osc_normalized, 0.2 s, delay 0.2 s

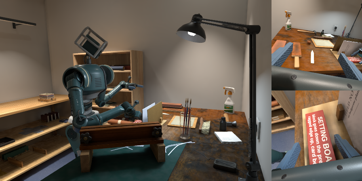R 410 -25 39, 14 76 -64, 98 -18 0, 82. L 294 446 218, 90 -43 -7, -43 -90 1, 110. Base. Camera 755 -1285 454, -27 95 -15, 96 27 -3

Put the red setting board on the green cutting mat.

[-0.001, 0.003, 0.001, 0.000, 0.000, 0.000, -0.49, 0.000, 0.000, 0.000, 0.000, 0.000, 0.000, -1.00, 0.000, 0.000, 0.000]
